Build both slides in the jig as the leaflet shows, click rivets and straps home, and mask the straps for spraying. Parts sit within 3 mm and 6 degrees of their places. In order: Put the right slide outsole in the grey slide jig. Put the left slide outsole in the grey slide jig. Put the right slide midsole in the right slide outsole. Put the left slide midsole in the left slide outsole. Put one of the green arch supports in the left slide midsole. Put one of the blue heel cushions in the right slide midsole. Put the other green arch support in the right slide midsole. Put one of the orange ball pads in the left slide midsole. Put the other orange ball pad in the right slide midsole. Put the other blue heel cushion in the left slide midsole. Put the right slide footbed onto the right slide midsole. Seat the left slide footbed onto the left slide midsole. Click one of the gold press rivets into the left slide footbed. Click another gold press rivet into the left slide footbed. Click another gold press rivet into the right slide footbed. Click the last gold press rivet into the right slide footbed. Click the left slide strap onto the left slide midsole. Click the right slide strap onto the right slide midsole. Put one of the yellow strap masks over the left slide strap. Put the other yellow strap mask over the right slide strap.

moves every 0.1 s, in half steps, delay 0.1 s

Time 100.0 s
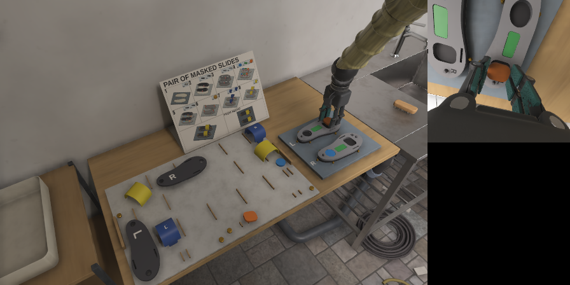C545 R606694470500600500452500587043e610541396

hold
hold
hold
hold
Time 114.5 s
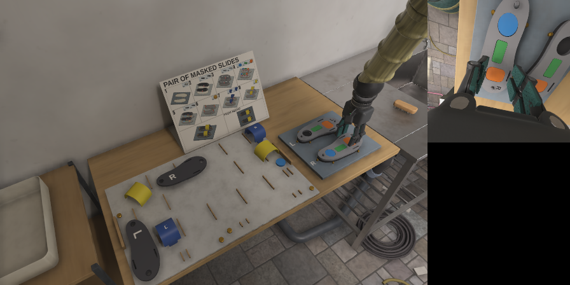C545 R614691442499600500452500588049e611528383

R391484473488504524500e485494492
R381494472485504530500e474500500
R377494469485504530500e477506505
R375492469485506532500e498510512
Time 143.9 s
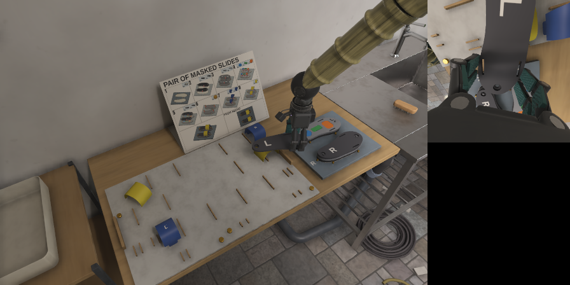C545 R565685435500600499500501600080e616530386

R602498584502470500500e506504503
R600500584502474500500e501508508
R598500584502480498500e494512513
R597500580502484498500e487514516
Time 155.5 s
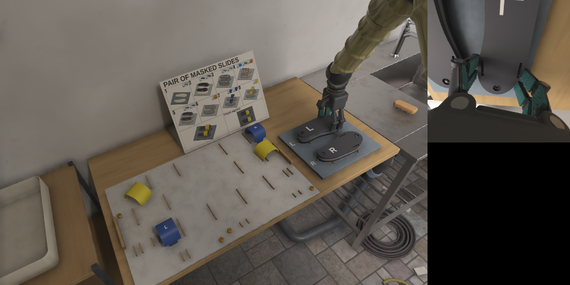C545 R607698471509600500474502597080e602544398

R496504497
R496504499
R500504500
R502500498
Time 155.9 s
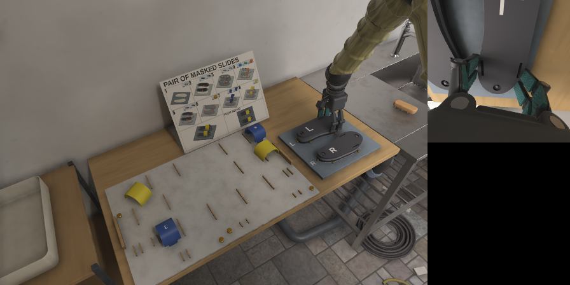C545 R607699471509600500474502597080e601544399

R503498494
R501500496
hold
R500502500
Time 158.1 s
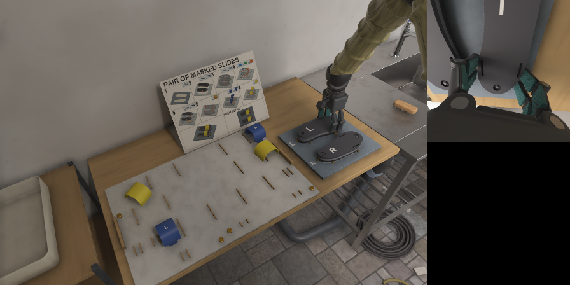C545 R607699471509600500474502597080e602545399

hold
hold
hold
hold
R498498500500500500486
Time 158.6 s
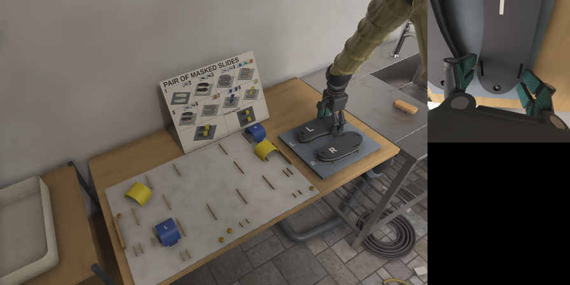C545 R607700471509600500474502597090e602545399

hold
hold
hold
hold
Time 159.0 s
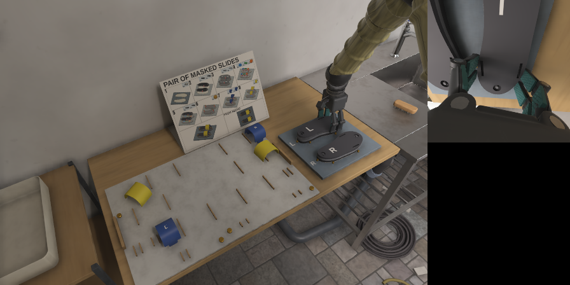C545 R607700471509600500474502597080e602545399

R500500498
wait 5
R502500498502500498500
hold
hold
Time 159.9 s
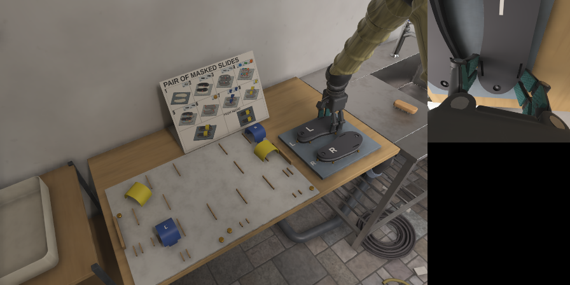C545 R607700471509600501475502597080e601545399

R500492498
R500484498
R500476500
R500476498
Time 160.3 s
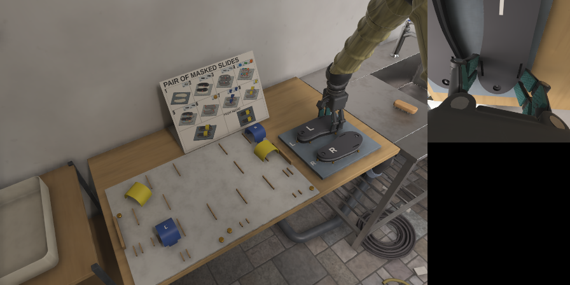C545 R607698471509600501474502597080e601544398

R498482498
hold
R500496500
hold
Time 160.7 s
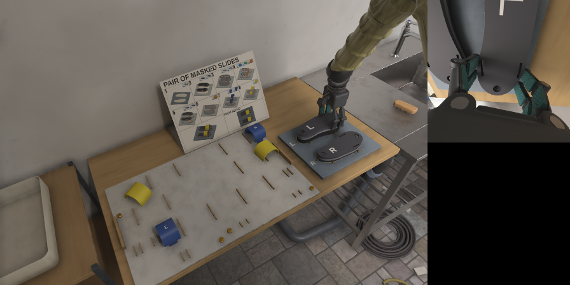C545 R607695471509600501474501597080e601542397

hold
hold
hold
hold
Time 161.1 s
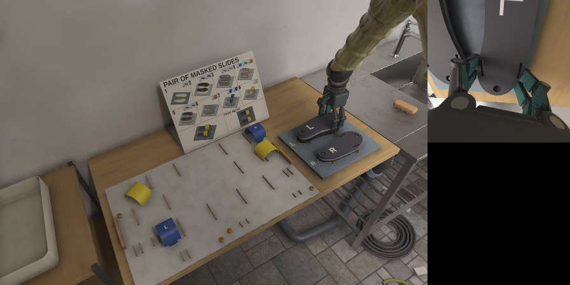C545 R607695471509600501474502597080e601542397

R500508498499498504500
R499518496501498508500
R500518498
R502510498
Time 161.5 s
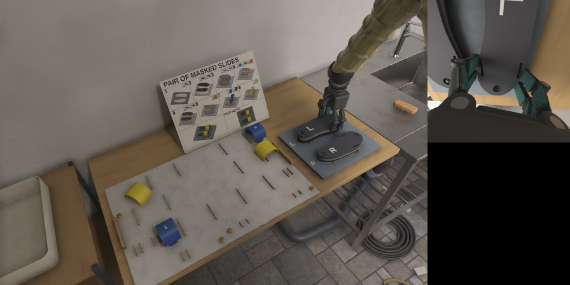C545 R607698471506600501474500596080e604543398

R496504497
R495504495
R496504497
hold
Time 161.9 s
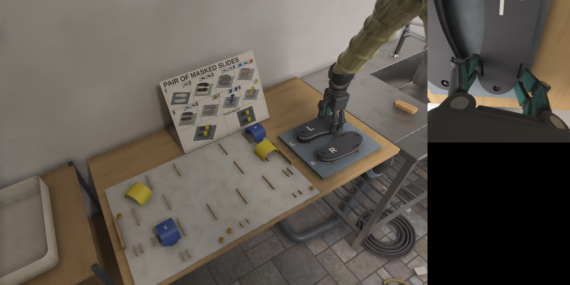C545 R607698470506600502474500596080e605543398

R500504498
R501506496
hold
R500506498
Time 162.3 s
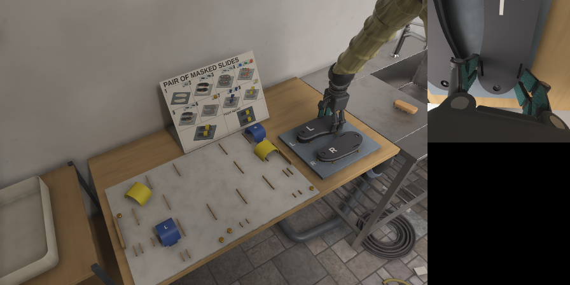C545 R607699470505600502473500596081e606543398

R500508498
R500510498
hold
R500510498
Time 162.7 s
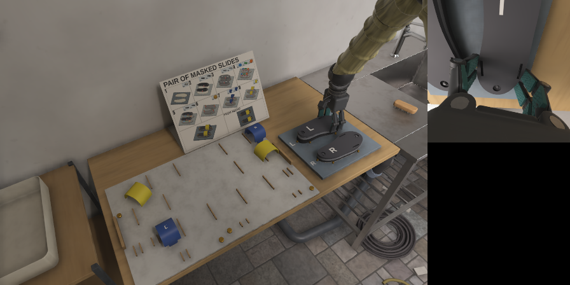C545 R607699470505600502473500596081e606544399

hold
hold
hold
R500498500
R500486500
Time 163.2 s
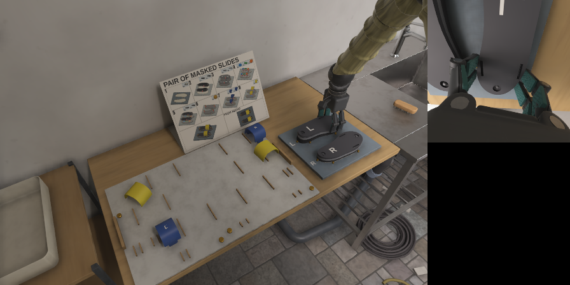C545 R607699470505600501473500596081e606544399

R500478500
R500474498
R499480496
hold
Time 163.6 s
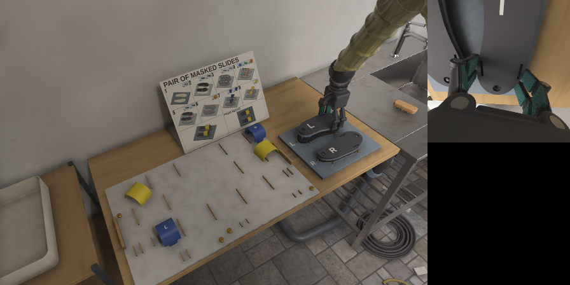C545 R607695471506600501474500596081e606542397

R499496496
hold
hold
hold
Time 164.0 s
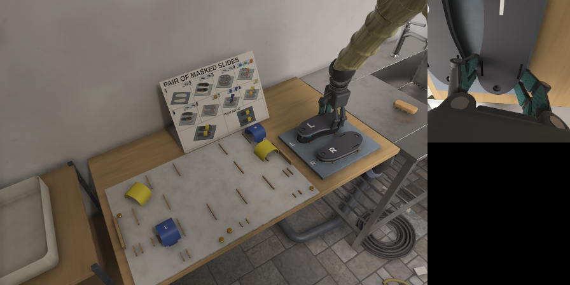C545 R607695470506600501474500596081e606541396

hold
hold
R498502498499500496500
R498508498498500490500
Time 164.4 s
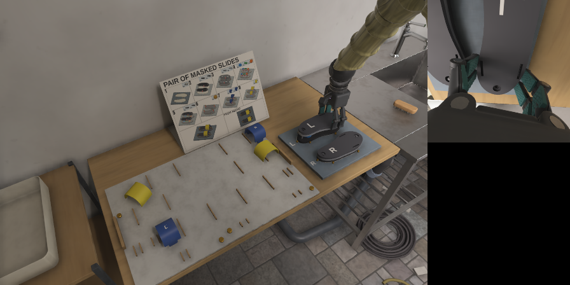C545 R607695471506600501474501596081e606541397

R496512499500500490500
R498512500501500494500
R502510498501500496500
R502508498
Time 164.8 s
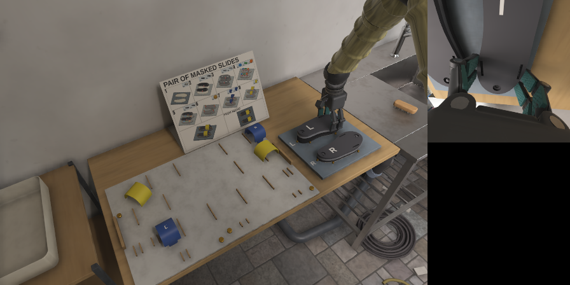C545 R607698471512599500474503596081e599543398

R498508498
R496506497
R498504500
hold
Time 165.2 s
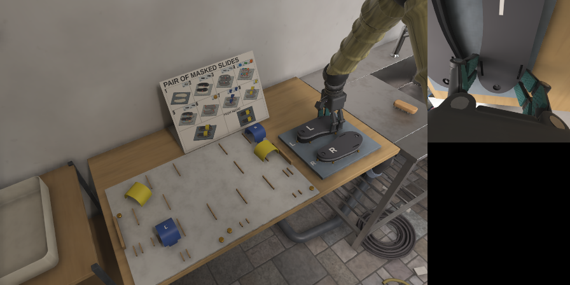C545 R607699471513599500474504596081e597545399

R500502498
hold
R500504498
hold
R500508500
R500510500
hold
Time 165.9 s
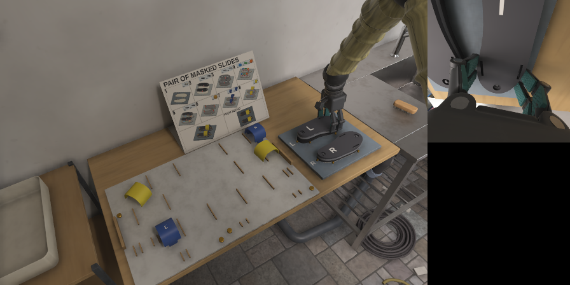C545 R607699471513599500474504596081e598545399

R500510500
hold
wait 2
R500496498
R500484498
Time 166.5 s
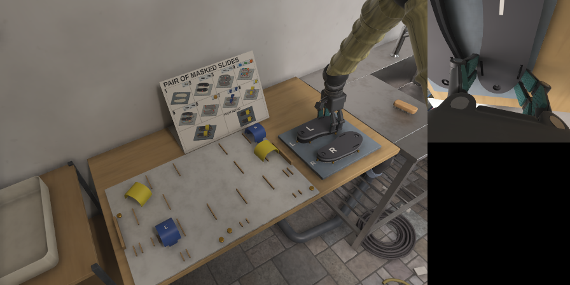C545 R607699471513599500474503596081e598545399

R500478498
R498476498
R498482498
R498490498
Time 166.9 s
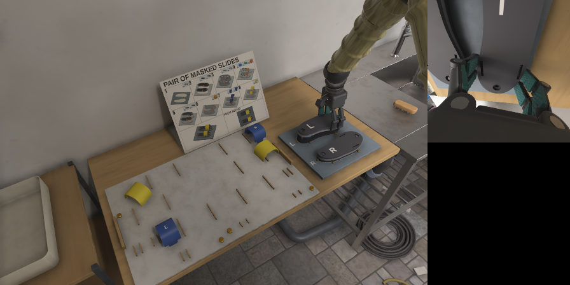C545 R607696471513599500474503596081e598543397

R500496498
hold
hold
hold
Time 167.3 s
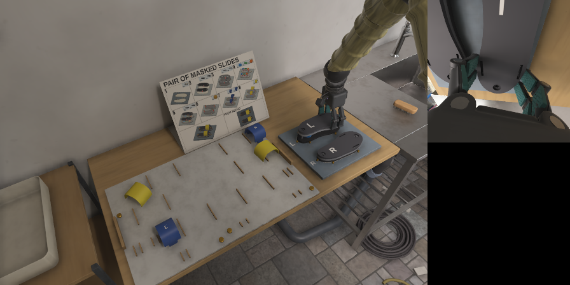C545 R607695471513599500474503596081e598542397

hold
hold
hold
hold
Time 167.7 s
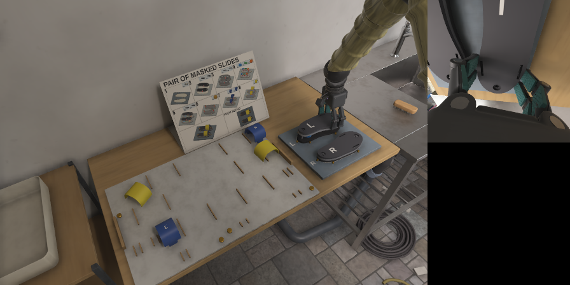C545 R607695471513599500474503596081e598542397

R498496498
hold
hold
R500498498
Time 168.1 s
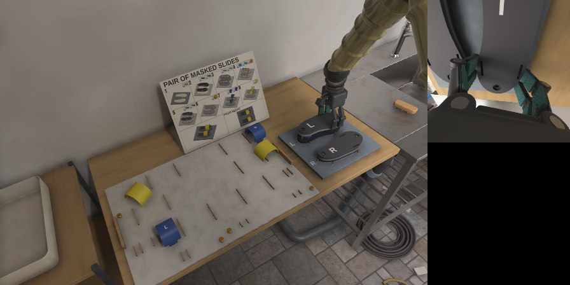C545 R607695471513599500474503596081e598542397

hold
hold
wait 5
R498502498501498496500
R498508498501498492500
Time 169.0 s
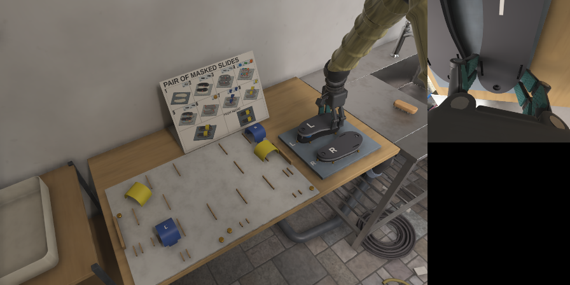C545 R607695471513599500474503596081e598542397

R496510497501500492500
R496510497503500494500
R500508498
R502508498
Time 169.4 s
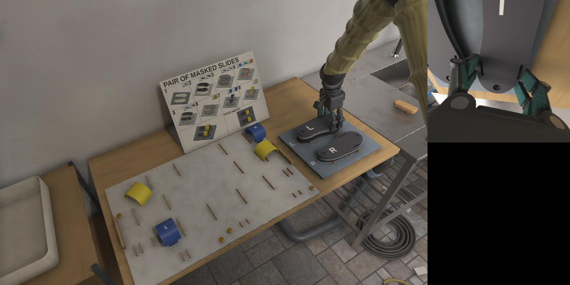C545 R607697470518598501473504596081e592544397

R498504498
R496502497
hold
R498502500
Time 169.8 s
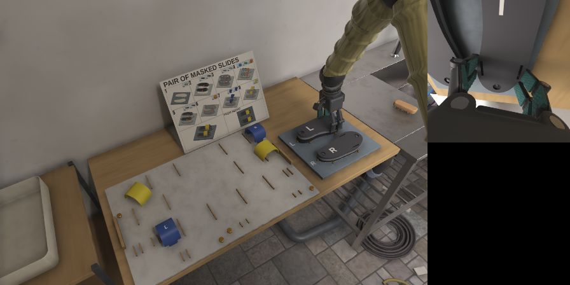C545 R607699470518598502473503596081e591545398

R500502498
R503502496
R501504496
R500504498e488506502
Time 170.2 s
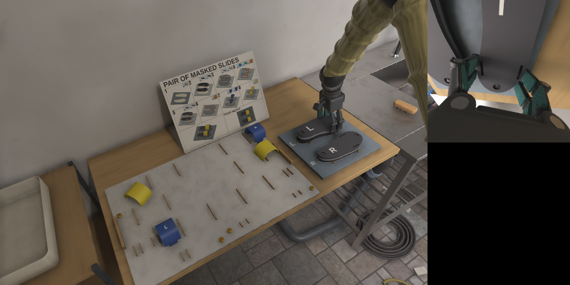C545 R607699470518598502473503596081e591545398

R500506500e487508504
R500508500e493508505
R500510498e497508506
Re497508506
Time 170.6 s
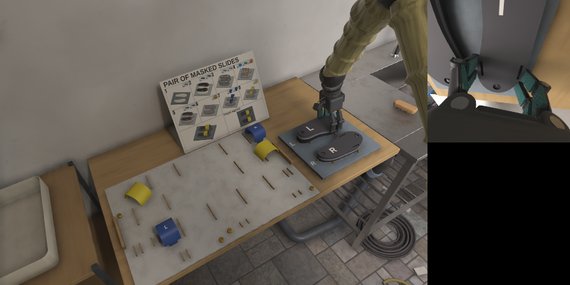C545 R607699470518598502473503596081e590545398

R500510498
hold
hold
hold
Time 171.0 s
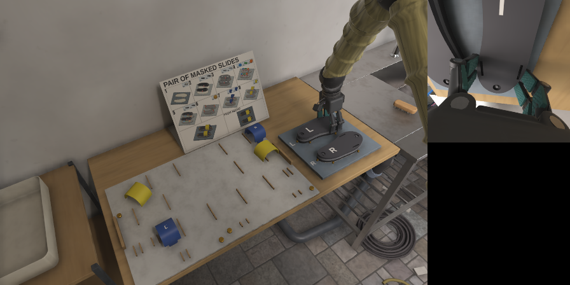C545 R607700470518598501473504596081e590546398

R500502500
hold
R500500500500500500500
hold
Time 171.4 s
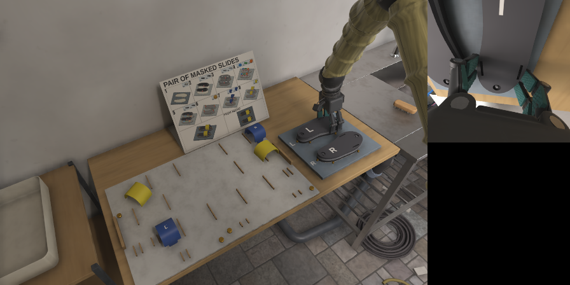C545 R607700470518598501473504596081e590546398

hold
hold
R500498498500500500500
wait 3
R500498500500500500510
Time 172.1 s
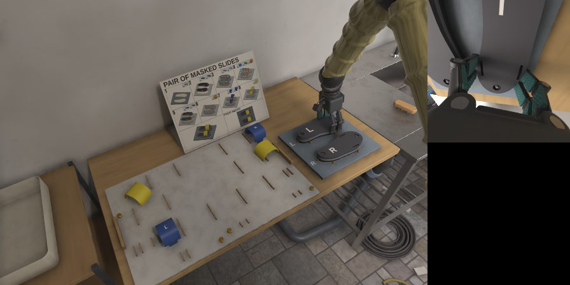C545 R607700470518598501473504596081e590546398

hold
hold
hold
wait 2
R499478496502500500500
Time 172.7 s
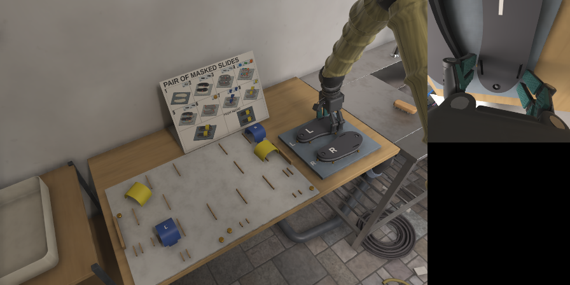C545 R607700470518598501473504596091e590546398

R493456491
R476446474
R455452451500500500460
R430466427500500500460
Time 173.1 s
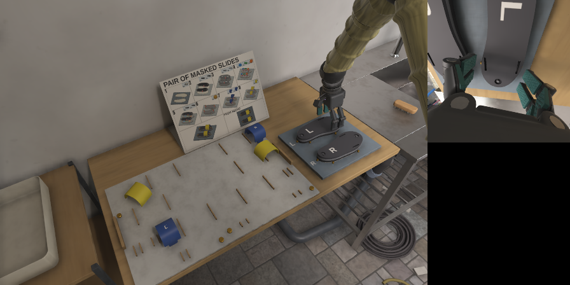C545 R605693468518598501473504596091e589540393

R413482408500502500460
R406494399500504502460e439474450
R404500398499504504475e446478453
R406504403499502506500e454480455
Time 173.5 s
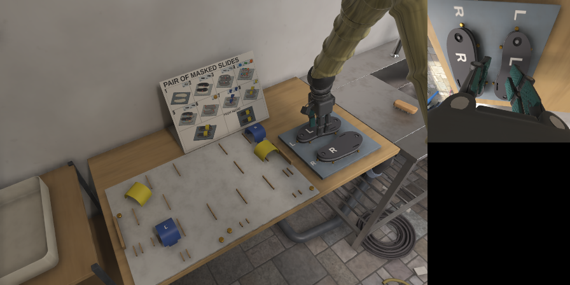C545 R588688451517598502474503597038e577531380

R409506407499502508500e457480451
R409506407497504508500e459482449
R406502403497504506500
R404500400499504506500
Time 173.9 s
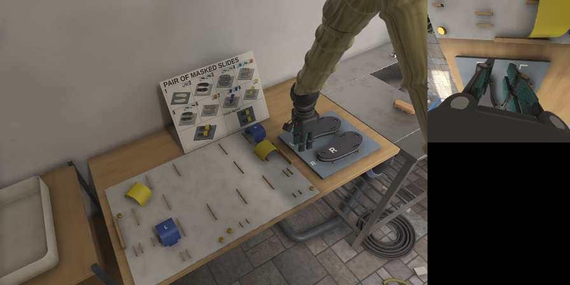C545 R568689430513599502476502597028e566527369

R404500400499504506500
R406502403499504508500
R405504405
R406502403497502508500e460492443
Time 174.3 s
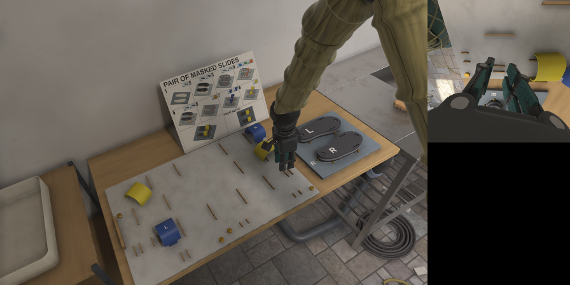C545 R547690409510600502479500598028e556524356

R404502400497504508500e462494442
R404500402499504508500
R405502405499504508500
R404500402
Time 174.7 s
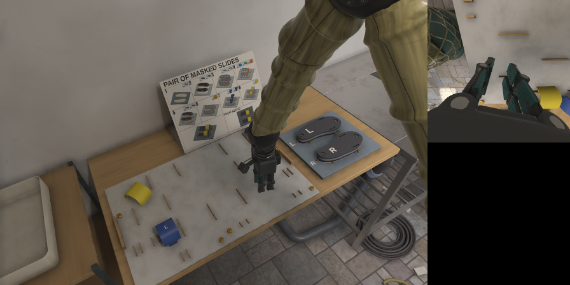C545 R525690385505600501481500598028e544523338

R404500402497502506500
R402500402497504508500e463504436
R403502404e462508431
R412504412e465512438
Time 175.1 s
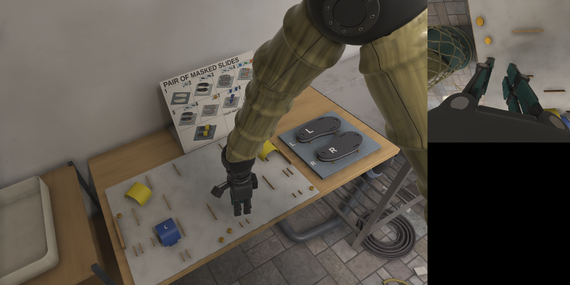C545 R507691367502600501483500599028e537523326

R423510423497500504500e469516449
R445520447e472520473
R468530469e474522500
R484528487e481516515
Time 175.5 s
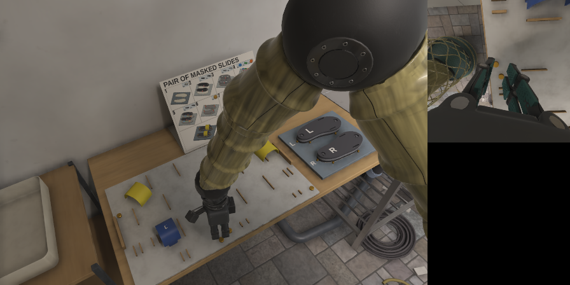C545 R492693351501600500484500599028e529527313

R494520497e489512519
R498512502e496506514
R500508500e497506510
R500506500e497504506
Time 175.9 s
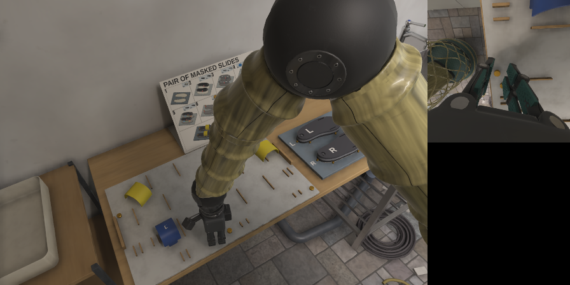C545 R490698349500600500484500599028e526530315

R500504500e497502504
Re500500502
hold
hold
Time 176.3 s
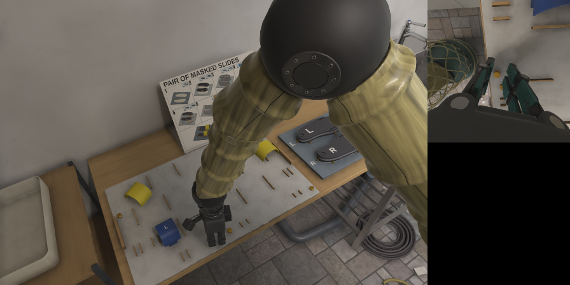C545 R490699349500600499484501599028e525531316

hold
hold
R500502502
hold
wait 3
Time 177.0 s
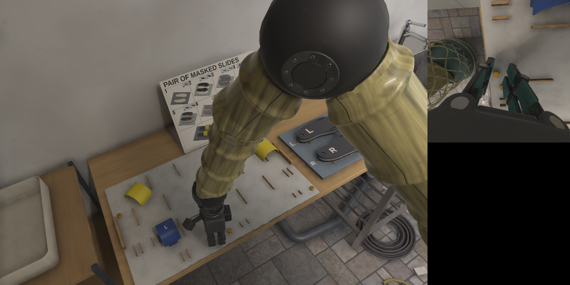C545 R489699350500600499484501599028e525531316

R500510500
R500522500
R500522500
R500516500
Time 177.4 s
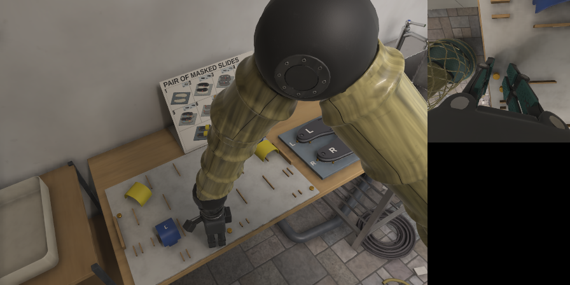C545 R489702350500600500484501599028e524533318

R502510498
R500504498500500500483
hold
R500500500
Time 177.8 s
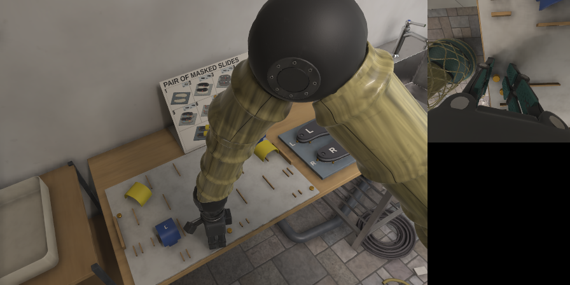C545 R490704350500600499484501599025e522534319

hold
R500496500
R502478502
R505458507
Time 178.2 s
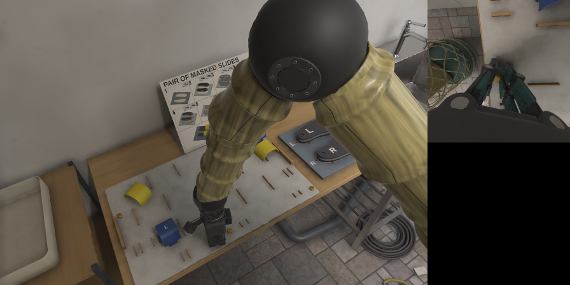C545 R490703350500600499484501599015e523534319

R523450524
R539454546
R558468574500500500500
R573482594
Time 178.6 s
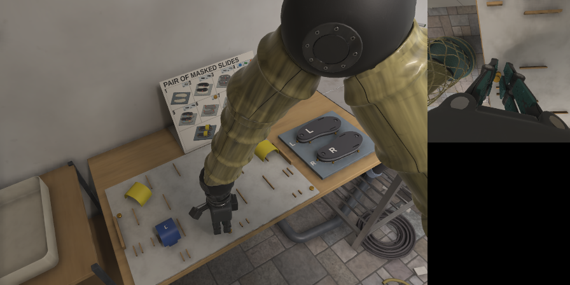C545 R496693357500600500484500599015e531527320

R580490599500498500500e547486576
R582490599e546490572
R580490599502498498500e548494570
R578492599502496498500e550496568
